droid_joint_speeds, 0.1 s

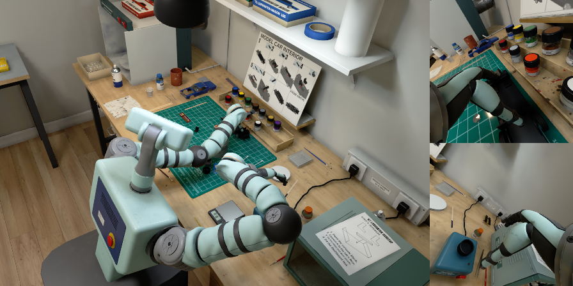R joints 147 70 -101 136 105 -111 149, 501 -160 1000, 31 -10 -95, 89 -32 32, 81, tips 13 -10 103, 18 89 104, 3 90 105. L joints 91 1 65 55 -52 -84 97, 751 367 809, 36 0 -93, -1 -100 -1, 81, tips 15 13 102, 19 -90 104, 4 -89 105. Torso joints 109. Base. Camera -112 -717 1889, 43 62 -66, 84 -54 3

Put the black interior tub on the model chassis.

[0.00, -0.01, 0.00, -0.01, 0.00, 0.00, -0.01, 0.00, 0.000, 0.000, 0.000, 0.000, 0.000, 0.000, 0.000, 0.000, 0.000, 0.02, 0.01, 0.00, 0.00, 0.00, -0.02, 0.00, 0.08, 0.000, 0.000, 0.000, 0.000, 0.000, 0.000, 0.000, 0.000, 0.000, -0.001, 0.000, 0.000, 0.00]
